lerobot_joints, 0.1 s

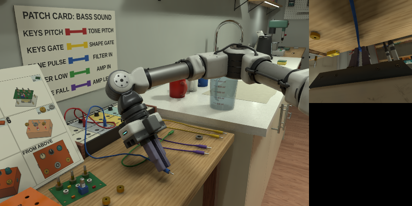R joints 45 97 -96 103 132 -99 66, 603 78 17, -62 10 -78, -14 -99 -1, 9. Torso joints 617. Base. Camera 339 546 342, 50 -81 -30, -85 -52 0
{"j1.pos": 44.5, "j2.pos": 97.5, "j3.pos": -95.6, "j4.pos": 102.6, "j5.pos": 131.9, "j6.pos": -99.2, "j7.pos": 65.7, "grip.pos": 8, "t1.pos": 616.7, "forward.pos": 0.0, "left.pos": 0.0, "turn_left.pos": 0.0}

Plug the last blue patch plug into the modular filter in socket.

{"j1.pos": 46.6, "j2.pos": 103.5, "j3.pos": -90.7, "j4.pos": 102.9, "j5.pos": 127.9, "j6.pos": -98.5, "j7.pos": 63.4, "grip.pos": 0, "t1.pos": 617.1, "forward.pos": 0.0, "left.pos": -0.2, "turn_left.pos": 0.0}
